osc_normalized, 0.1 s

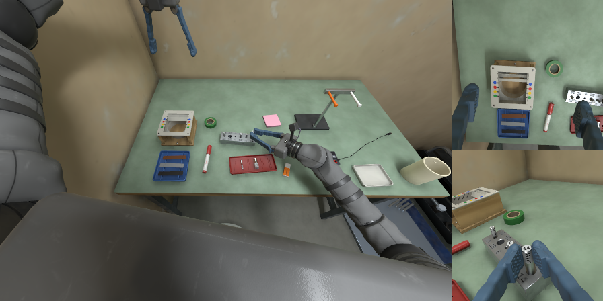R 528 -32 67, 48 84 -26, 87 -50 0, 12. L 615 293 336, 0 0 -100, 6 -100 0, 124. Camera 89 13 593, 53 10 -84, 18 -98 0

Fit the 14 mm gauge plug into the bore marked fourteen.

[0.003, 0.000, -0.010, 0.000, 0.000, 0.000, 1.00, 0.000, 0.000, 0.000, 0.000, 0.000, 0.000, -1.00]
